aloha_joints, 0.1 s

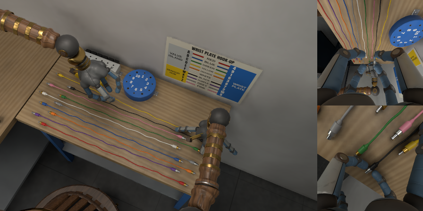R joints 48 47 -76 73 45 -88 7, 735 -348 0, 0 0 -100, 97 23 0, 22, tips 0 -21 163, 146 0 157, 0 20 163, -145 0 159. L joints 55 86 -112 120 81 -44 -57, 589 92 207, 11 -49 -86, 55 75 -36, 43, tips 0 32 179, 32 0 179, 0 -31 179, -31 0 179. Torso joints 511. Base. Camera 214 -379 1243, 39 23 -89, 59 -81 5
[0.952, 1.501, -1.950, 2.095, 1.417, -0.761, -0.997, 0.22, 0.000, 0.032, 0.179, 0.032, 0.000, 0.179, 0.000, -0.031, 0.179, -0.031, 0.000, 0.179, 0.837, 0.822, -1.334, 1.268, 0.792, -1.529, 0.120, 0.11, 0.000, -0.021, 0.163, 0.146, 0.000, 0.157, 0.000, 0.020, 0.163, -0.145, 0.000, 0.159, 0.511, 0.000, 0.000, 0.000]

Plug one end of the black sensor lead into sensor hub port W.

[0.952, 1.500, -1.950, 2.095, 1.418, -0.761, -0.998, 0.22, 0.000, 0.032, 0.179, 0.032, 0.000, 0.179, 0.000, -0.032, 0.179, -0.032, 0.000, 0.179, 0.839, 0.821, -1.334, 1.270, 0.790, -1.528, 0.121, 0.11, 0.000, -0.021, 0.163, 0.146, 0.000, 0.157, 0.000, 0.021, 0.162, -0.146, 0.000, 0.158, 0.511, 0.000, 0.000, 0.000]
